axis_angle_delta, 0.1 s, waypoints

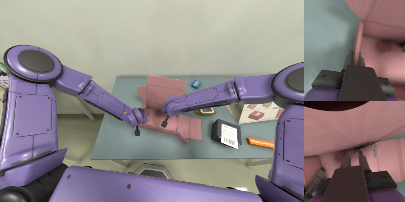R 482 -56 51, 41 0 -91, -14 -99 -7, 28. L 454 107 25, 55 -6 -84, -12 -99 -1, 14. Base. Camera 123 9 615, 61 7 -79, 12 -99 0

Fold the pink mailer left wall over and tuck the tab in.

right position: -4.9 -4.1 4.7; rotation: -0.07 1.00 0.05 15.9; gripper: 2.5
left position: 0.1 0.0 -0.6; rotation: 0.57 -0.82 -0.07 1.3; gripper: 1.1
